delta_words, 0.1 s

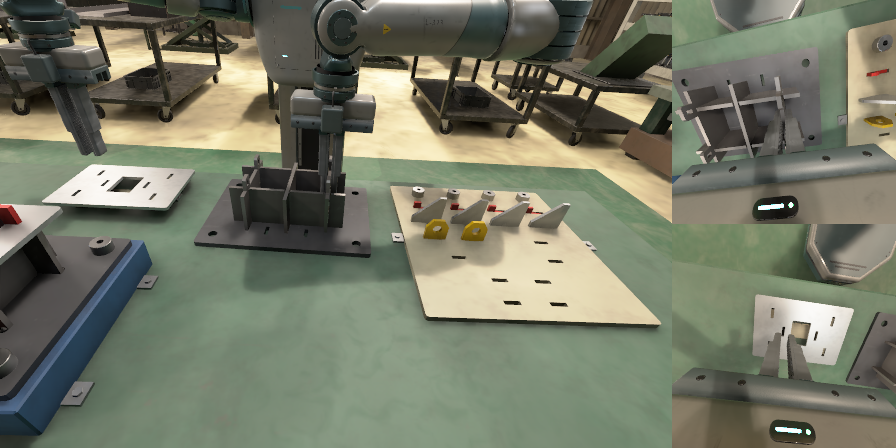R -435 266 561, 0 100 0, 100 0 0, 13. L 4 302 516, 0 100 0, 100 0 -4, 6. Camera 358, 4 60 80, 100 -6 0

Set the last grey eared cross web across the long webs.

R right 0 tipaway 0 L down 2 near 1 tipright 2 close 6
